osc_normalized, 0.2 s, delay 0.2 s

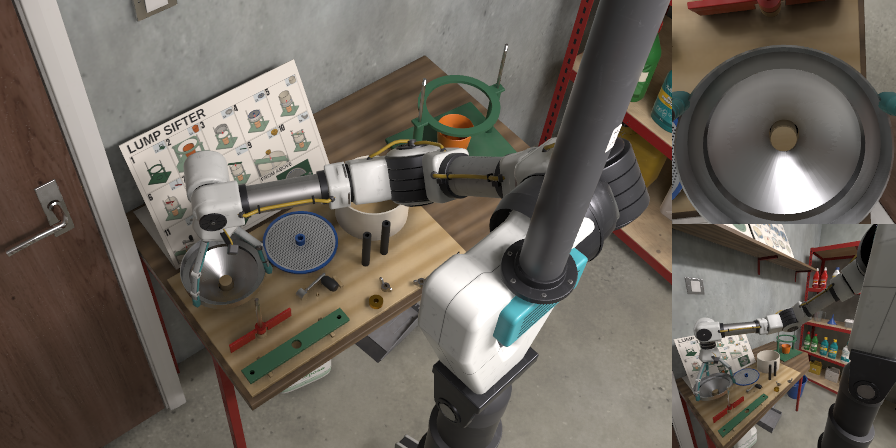R 583 76 81, -1 1 -100, 67 74 0, 169, tips 0 -91 200, 78 46 200, -78 45 200. Base. Camera -273 545 1543, 44 -40 -81, -67 -74 0

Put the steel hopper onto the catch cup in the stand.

[-0.002, -0.009, 0.166, 0.000, 0.000, 0.000, -0.75, 0.000, 0.000, 0.000, -0.006, -0.009, -0.006, 0.004, -0.006, -0.003, 0.000, 0.000, 0.000]
